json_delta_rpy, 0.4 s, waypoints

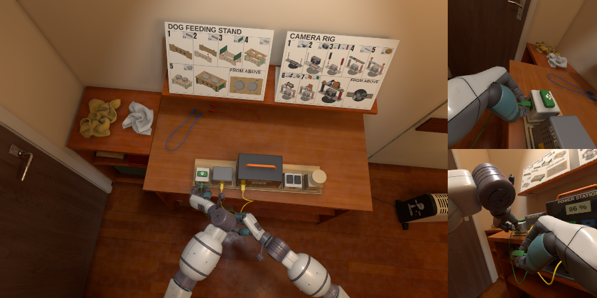R 848 -153 779, 38 74 -56, 90 -15 42, 4, tips 23 39 153, 24 73 155, 9 56 79. L 1043 -72 808, 69 -28 -67, -28 -95 11, 1, tips 20 -45 153, 25 -76 155, 9 -56 78. Base. Camera 677 -56 2181, 36 -12 -93, -31 -95 1

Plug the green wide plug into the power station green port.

{"right": {"position": {"x": 2.4, "y": -9.5, "z": 5.8}, "rotation": {"roll": 0.6, "pitch": 1.9, "yaw": -8.1}, "grip": 0.00, "thumb": {"thumb_x": 1.5, "thumb_y": 10.9, "thumb_z": -3.0}, "index": {"index_x": 1.8, "index_y": -11.4, "index_z": -3.8}, "middle": {"middle_x": 0.0, "middle_y": -0.8, "middle_z": 0.6}}, "left": {"position": {"x": -3.9, "y": 2.4, "z": 3.7}, "grip": 0.07, "thumb": {"thumb_x": 0.5, "thumb_y": 7.4, "thumb_z": -0.4}, "index": {"index_x": -0.5, "index_y": -6.4, "index_z": -0.5}, "middle": {"middle_x": 0.0, "middle_y": 0.5, "middle_z": 3.0}}, "base": {"forward": 0.2, "left": 0.1, "turn_left": 0.0}}
